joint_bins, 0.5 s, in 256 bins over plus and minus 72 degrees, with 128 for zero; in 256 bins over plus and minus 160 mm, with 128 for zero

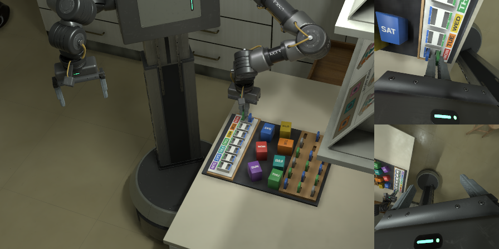R joints 141 27 -135 87 -77 45 136, 542 -327 521, 0 0 -100, 0 -100 0, 110. L joints 74 29 -121 131 -68 -35 153, 293 217 73, 0 0 -100, -58 -81 0, 7. Torso joints 877. Base. Camera 1781 -226 1606, -69 10 -71, 22 97 -7

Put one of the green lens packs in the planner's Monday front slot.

128 128 128 128 128 128 128 255 125 129 128 124 130 126 123 1 128 128 128 128
